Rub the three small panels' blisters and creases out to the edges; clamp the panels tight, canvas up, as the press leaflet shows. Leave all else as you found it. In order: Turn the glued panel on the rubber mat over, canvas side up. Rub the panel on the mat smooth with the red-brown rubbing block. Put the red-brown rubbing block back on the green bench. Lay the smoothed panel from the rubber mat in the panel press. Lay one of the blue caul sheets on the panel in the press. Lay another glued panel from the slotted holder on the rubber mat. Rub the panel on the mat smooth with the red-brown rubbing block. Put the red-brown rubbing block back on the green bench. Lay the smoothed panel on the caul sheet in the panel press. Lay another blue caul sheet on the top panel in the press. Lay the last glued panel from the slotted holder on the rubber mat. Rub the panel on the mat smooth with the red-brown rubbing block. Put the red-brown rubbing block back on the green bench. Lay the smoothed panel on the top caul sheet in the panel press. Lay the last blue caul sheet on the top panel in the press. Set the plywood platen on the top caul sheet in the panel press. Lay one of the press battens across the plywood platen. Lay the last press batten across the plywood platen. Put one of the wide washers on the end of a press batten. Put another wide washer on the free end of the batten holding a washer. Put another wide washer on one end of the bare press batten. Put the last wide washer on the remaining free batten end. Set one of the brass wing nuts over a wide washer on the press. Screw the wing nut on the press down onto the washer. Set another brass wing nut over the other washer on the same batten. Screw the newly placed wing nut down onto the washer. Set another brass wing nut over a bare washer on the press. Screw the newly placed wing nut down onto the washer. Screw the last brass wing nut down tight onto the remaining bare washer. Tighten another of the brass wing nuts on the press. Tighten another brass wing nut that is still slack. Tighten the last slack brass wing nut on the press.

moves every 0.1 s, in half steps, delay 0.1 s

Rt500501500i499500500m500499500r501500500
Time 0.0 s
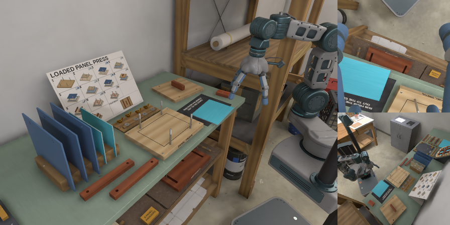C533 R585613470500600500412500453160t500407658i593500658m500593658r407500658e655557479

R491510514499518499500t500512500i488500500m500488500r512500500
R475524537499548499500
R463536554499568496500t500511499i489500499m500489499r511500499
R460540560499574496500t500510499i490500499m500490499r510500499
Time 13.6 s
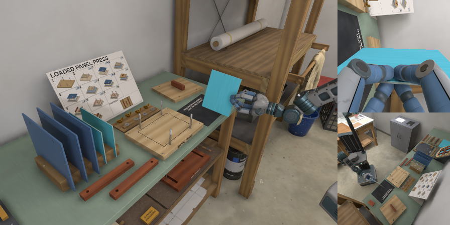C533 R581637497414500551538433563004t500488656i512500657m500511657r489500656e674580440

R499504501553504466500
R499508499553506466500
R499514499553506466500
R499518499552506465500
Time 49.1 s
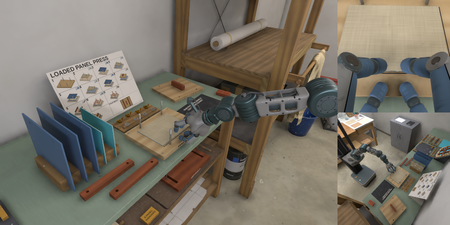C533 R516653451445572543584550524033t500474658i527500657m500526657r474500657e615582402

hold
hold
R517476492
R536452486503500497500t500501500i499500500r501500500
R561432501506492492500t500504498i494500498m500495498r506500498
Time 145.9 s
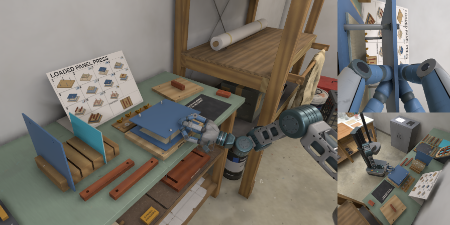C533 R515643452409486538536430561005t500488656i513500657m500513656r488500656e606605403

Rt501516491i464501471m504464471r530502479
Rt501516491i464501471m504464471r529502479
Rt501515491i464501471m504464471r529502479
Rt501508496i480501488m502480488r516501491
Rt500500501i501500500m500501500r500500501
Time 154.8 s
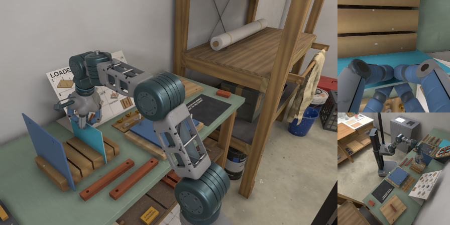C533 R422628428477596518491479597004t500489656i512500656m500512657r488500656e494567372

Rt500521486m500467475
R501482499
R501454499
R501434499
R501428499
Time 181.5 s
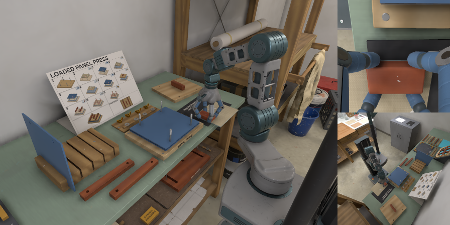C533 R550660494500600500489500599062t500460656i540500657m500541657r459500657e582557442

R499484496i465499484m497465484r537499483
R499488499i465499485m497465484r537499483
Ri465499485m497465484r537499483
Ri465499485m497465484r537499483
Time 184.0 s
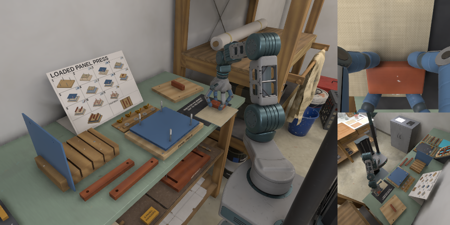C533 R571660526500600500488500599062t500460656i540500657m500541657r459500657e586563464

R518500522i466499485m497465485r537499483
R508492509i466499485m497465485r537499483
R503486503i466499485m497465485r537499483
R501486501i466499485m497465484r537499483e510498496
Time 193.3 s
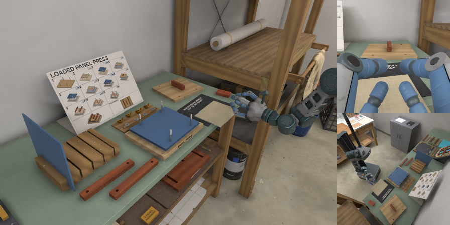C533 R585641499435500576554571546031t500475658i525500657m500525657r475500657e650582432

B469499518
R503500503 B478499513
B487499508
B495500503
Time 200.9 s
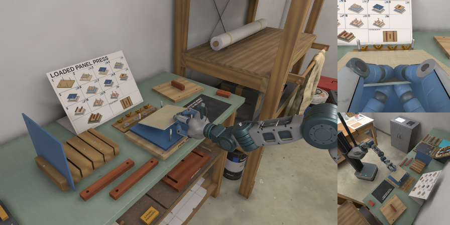C533 R511640455432519571562567541005t500487655i512500657m500511656r489500656e602587373

Rt500496499i504500499m500504499r496500499
Rt500489499i511500499m500512499r488500499
R500500500t500487501i513500500m500515500r486500500
R500502503495498494500t500491502m500512501r488500501
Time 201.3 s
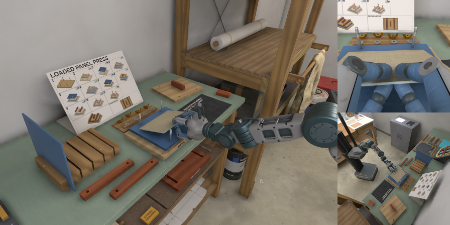C533 R511644455433528569566565538021t500479655i520500657m500519656r481500656e602587374

R500504503485496487500t500497502i504500501m500505501r495500501
R500504503478494479500r499500501
R500504500475494477500
R500504500475494477500
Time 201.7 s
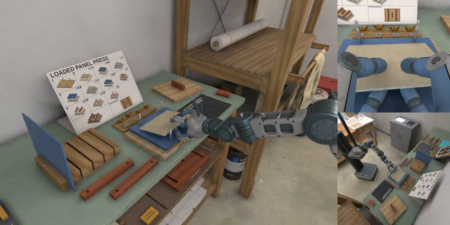C533 R511645455435539565571563533035t500473657i527500658m500527657r473500657e604585375

R500506500474494478500
R499506501474494478500m500499500
R500508503475494477500
R504506499479494481500m500498500
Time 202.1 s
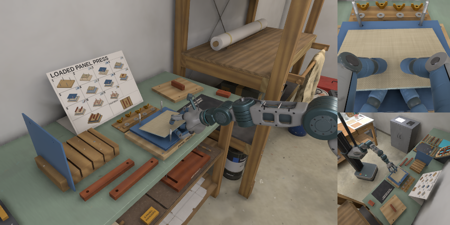C533 R511647455442563551580554525035t500473658i526500658m500527657r473500658e605587382

R513504491486496488500m500499500
R522502482492498494500
R526504475497498497500
R520502481
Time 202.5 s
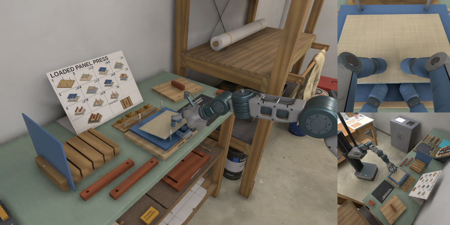C533 R514648453446572544584549522034t500473658i526500658m500526658r473500658e607585382

R510502490
hold
hold
R500500500
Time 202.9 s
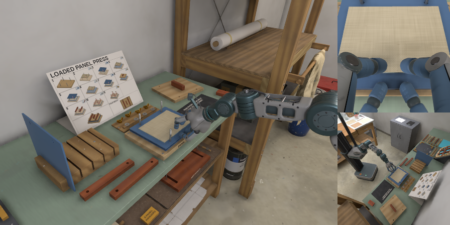C533 R516648451446572544584549523034t500473658i526500658m500526658r474500657e607583381

R503496497
R515476489
R530454480503496497500t500501500i498500500m500499500r501500500
R549442476510482485500t500504499i494500498m500494498r506500498
R564444478518468469500t500501500i499500500m500499500r501500500
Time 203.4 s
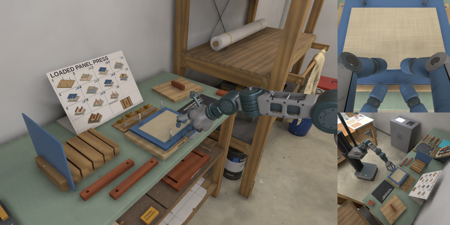C533 R520642448446572544584547526033t500474658i526500658m500526657r474500657e613576377

R571448480524456461500t500504499i495500498m500495498r505500498
R573450481528450457500t500500501i501500501m500501501r499500501
R571452483528446457500
R567454484527442456500t500498500
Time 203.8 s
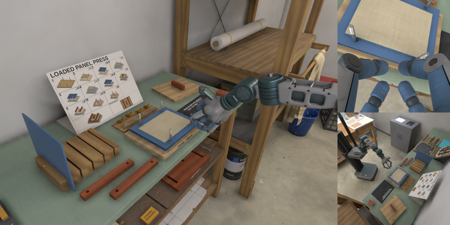C533 R533633444452577542581521555026t500477657i522500657m500522656r477500656e620568373

R564456484525440457500
R560458485525440460500i501500500
R558462486524440461500
R556464486524440461500
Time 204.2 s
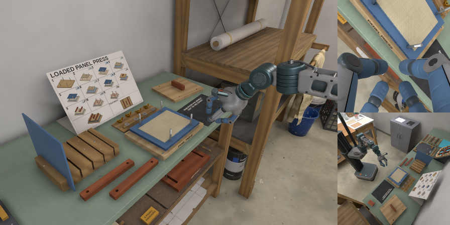C533 R548622440459582538547483587030t500475657i524500658m500524658r476500658e631562368

R553464486524438461500
R551464485524436464500
R551466488522436465500
R550468489521436464500
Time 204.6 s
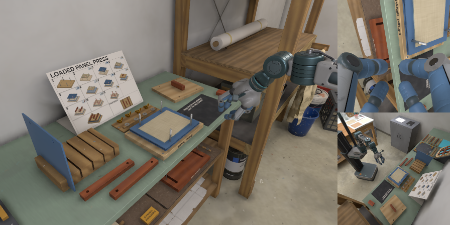C533 R558616437463585537504462593030t500475657i524500658m500524658r476500658e636559365

R546468487521436464500
R544468489521436467500
R544470489519434468500
R543472490518434467500
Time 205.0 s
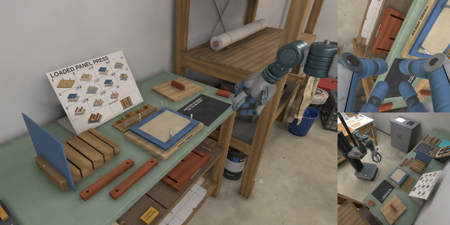C533 R568609435468588535453453575030t500475657i524500658m500524658r476500658e642558363

R541472489518434467500
R541472489518434469500
R540472490518434469500
R537476493517438471500
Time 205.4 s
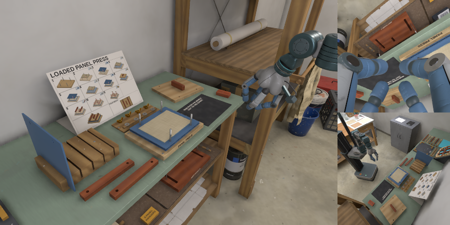C533 R579602432472590532413462530030t500475657i524500658m500524658r476500658e646557360

R521484494510460482500
hold
hold
R499502501499500499500
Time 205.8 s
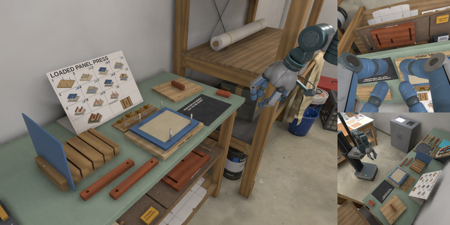C533 R583600431474591532405471506030t500475657i524500658m500524658r476500658e647557359

R500500500
hold
hold
B500500504
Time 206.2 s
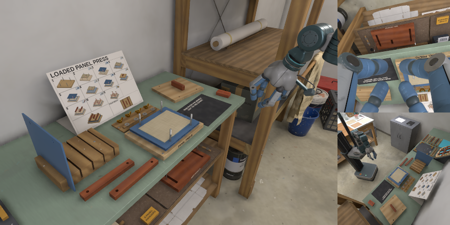C533 R583600431475591531404471506030t500475657i524500658m500524658r476500658e647557359

B500500517
R499500499 B500500536
B500500552
R499500496 B500500561
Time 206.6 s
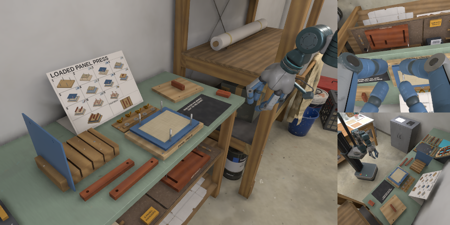C533 R574600419472592529404471497030t500475657i524500658m500524658r476500658e645557353

B500500563
R500500500 B500500560
B500500550
B500500535
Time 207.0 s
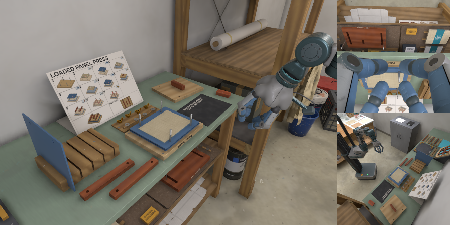C533 R561600394467591523406471480030t500475657i524500658m500524658r476500658e642557342

B500500517
R501500504 B502500503
B508500497
B515500497
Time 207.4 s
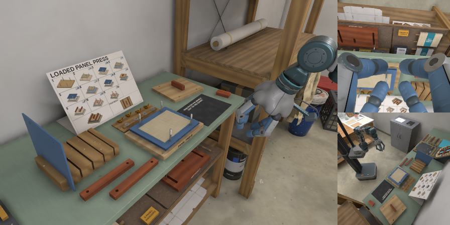C533 R559600390466591523407471477030t500475657i524500658m500524658r476500658e641557340

B522500498
B528500497
B534500497
B540500496
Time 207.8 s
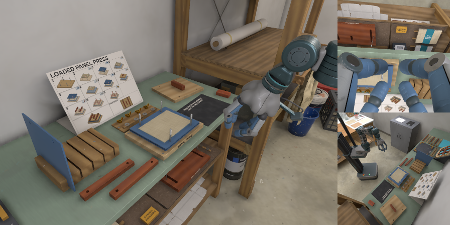C533 R547600390466591523407471478030t500475657i524500658m500524658r476500658e629557340

B546500496
B552500495
B556500495
B560500495
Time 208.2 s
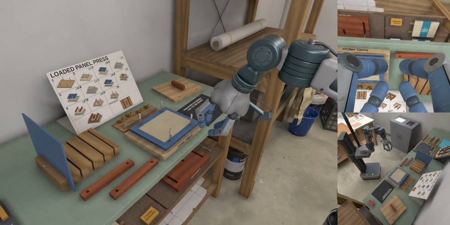C533 R525600390467591523406471479030t500475657i524500658m500524658r476500658e606557339

B563500494
B566499494
B569499494
B571500495
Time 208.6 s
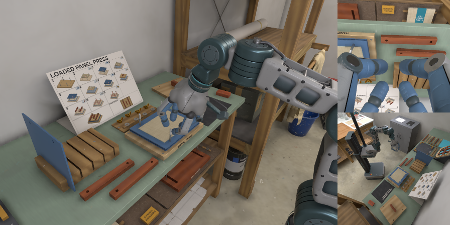C533 R501600391467591524406471481030t500475657i524500658m500524658r476500658e585557338

B571500496
B571500494
B570499493
B569499493
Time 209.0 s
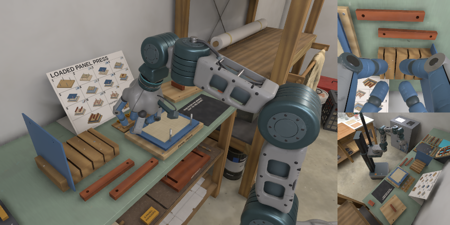C533 R470600391468591524406471482030t500475657i524500658m500524658r476500658e554557337

B568499495
B566500497
B562500496
B558500495
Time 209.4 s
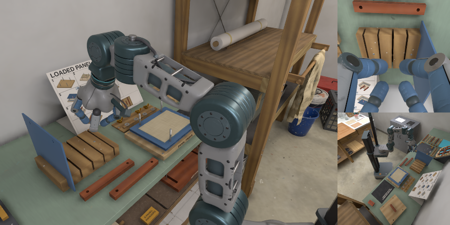C533 R438600393468592525406472484030t500475657i524500658m500524658r476500658e517557337

B554500494
B549500496
B543500496
B538500496
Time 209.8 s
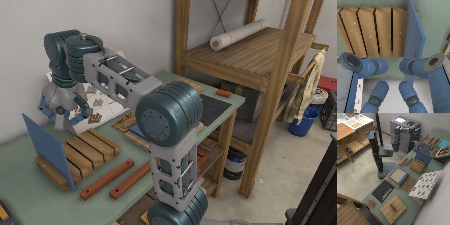C533 R417600394469592525405472485030t500475657i524500658m500524658r476500658e495557338

B532500497
B525500498
B518500498
B512500499
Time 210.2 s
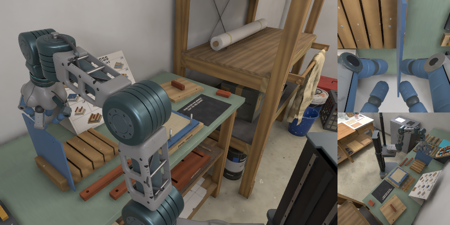C533 R406600395469592525405472486030t500475657i524500658m500524658r476500658e484557338

hold
hold
hold
hold
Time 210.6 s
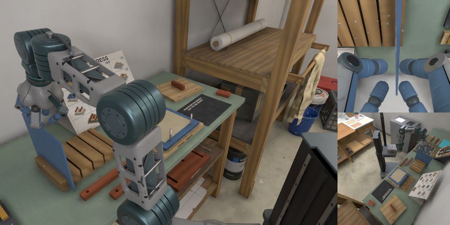C533 R405600396469591525405471486030t500475657i524500658m500524658r476500658e483557338

hold
R487514501
R474530505
R473542509500498500500
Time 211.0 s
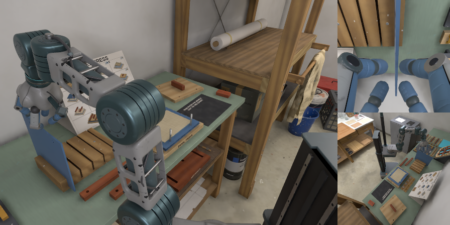C533 R402603396469592525405471486030t500475657i524500658m500524658r476500658e481557339

R480542511
R487542512
R485540511t500504500i495500500m500495500r505500500
R490530510
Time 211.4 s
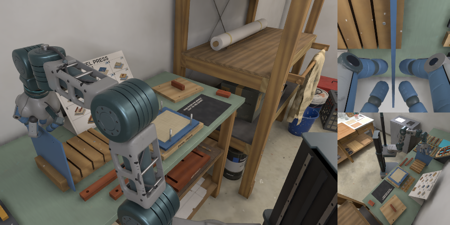C533 R398612398469592525405471485029t500476657i524500658m500523658r476500658e478557341

R494518505t500504500i495500500m500495500r505500500
Rt500504500i495500500m500495500r505500500
Rt500504500i495500500m500495500r505500500
Rt500504500i495500500m500495500r505500500
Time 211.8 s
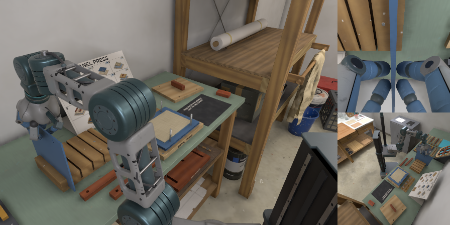C533 R398614399468591525405471485018t500481657i518500658m500518658r482500658e478558342

Rt500504500i494500500m500494500r505500500
Rt500504501i494500500m500494500r501500500
Rt500505500i499500499m500499499
Rt500508495i486500492m500486492r515500492
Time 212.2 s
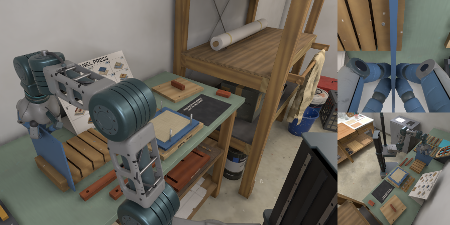C533 R398614399468591525405471485011t500484658i514500659m500514659r484500659e478558342

Rt500516489i473500482m500473482r529500482
Rt500522484i464500473m500464473r537500473
Rt500521486i466500474r535500474
Rt500520487r534500475
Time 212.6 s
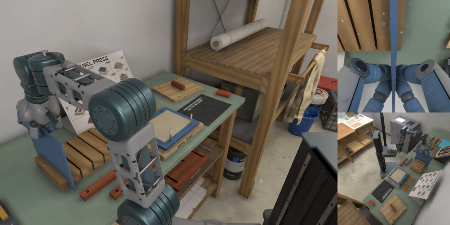C533 R398614399468591525405471485006t500487656i512500657m500512657r487500657e478558342

Ri467500475
hold
R501498501
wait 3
R501468499
R501436499
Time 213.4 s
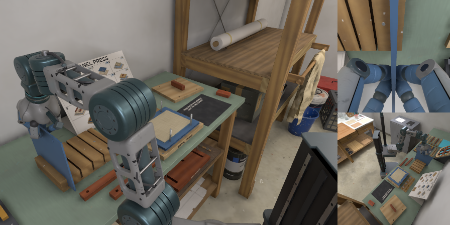C533 R398614399468592525405471485006t500487656i512500657m500512657r487500657e478558342

R504422499
R509428495
R533450474
R560474450
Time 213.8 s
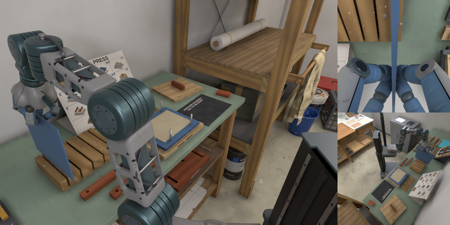C533 R399599398468591525405471485006t500487656i512500657m500512657r487500657e479557341

R580486433
R583492431
R570488437500502500500
R547478448497502503500
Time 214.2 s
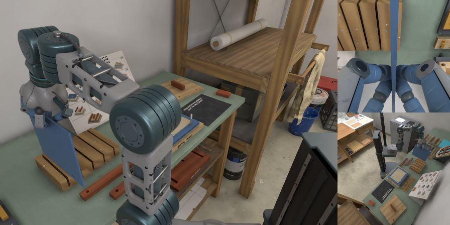C533 R415596385468591526406471485006t500487656i512500657m500512657r487500657e495557328

R500466462490506507500
R460460477483508514500
R444462484481508515500
R451464486484508515500
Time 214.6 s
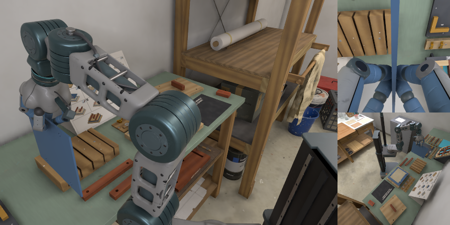C533 R413589377462590520407463492006t500487655i512500657m500512657r487500657e498557335

R452464481484506515500
R450464481485506517500
R448462486482508519500
R441458478481510521500
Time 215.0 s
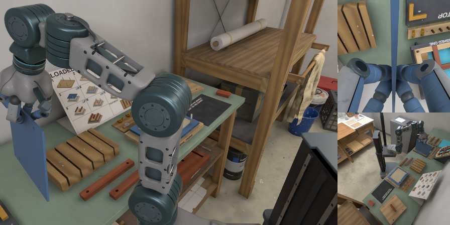C533 R403582374454588513412453502006t500487655i512500657m500512657r488500657e495556349

R434454477479512525500
R427450475476512530500
R423446471476514533500t500519488i467501475r534501475
R423446471476514536500
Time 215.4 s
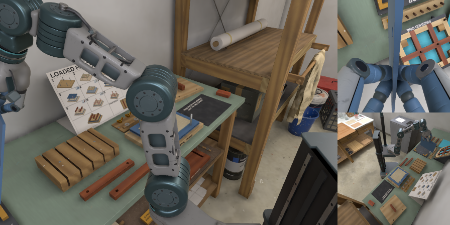C533 R389572369440580505422440517006t500487655i512500657m500512657r488500657e488558360

R422456469478514535500
R427470472478514535500
R434494477480514535500
R437516477483514535500
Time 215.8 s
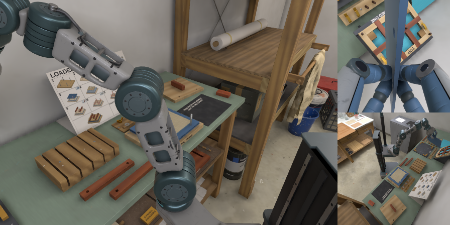C533 R373564363424564501440428536006t500487655i512500657m500512657r488500657e485559360

R440530480485516533500
R438536481485516533500
R441538481486514535500
R443540480489514535500i467501475r533501475
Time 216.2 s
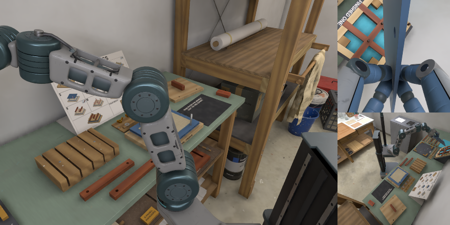C533 R360570358411546504462422550006t500487655i512500657m500512657r488500657e487559359

R445542480489516535500
R444548478489516535500t500518489i467501475r533501476
R443550480490516536500i467501475r533501476
R441552481492516538500i467501475r533501476
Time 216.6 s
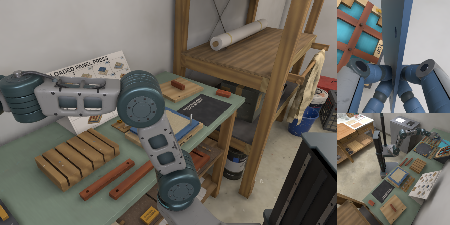C533 R348578354404524511487421559006t500488655i512500657m500512657r488500656e480562355

R438554478493518539500i467501475r533501476
R439556475494518541500i466501475r533501476
R439558475494518541500i466501475r533501476e399570439
R444552478496516539500i467502475r533502476e397586437
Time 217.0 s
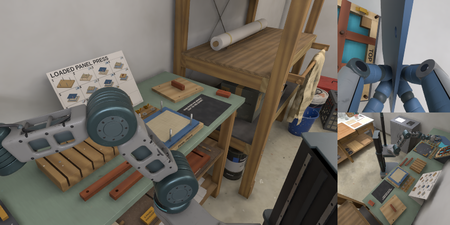C533 R335589350403499522515424564006t500487655i512500657m500512657r488500656e462572344

R467532485498510527500i466502475r533502476
R489512494i466502475r533502476
R503498503501502504500i466502475r533502476
Ri466502475r533502476
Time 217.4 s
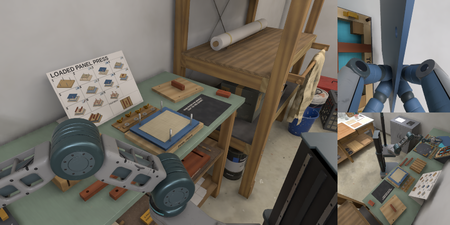C533 R329594347405486528530429564006t500487655i512500657m500512657r488500656e454579338

Ri466502474m500465473r533502476
R500498500500500503500i466502474r533502476 B498500498
Ri466502474r533502476 B492500492
Ri466502474r533502476 B483500483
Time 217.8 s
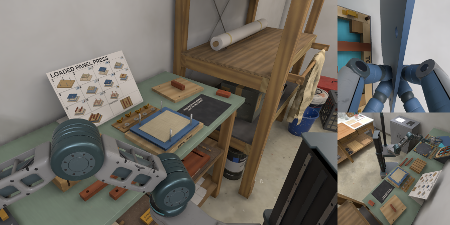C533 R329595348405485529531429563006t500487655i512500657m500512657r488500656e455580339

Ri466502474r533502476 B474501473
R504496504i466502474r533502476 B466501465
Ri466502474r533502476 B459502459
R503498500i466502474r533502476 B452502453
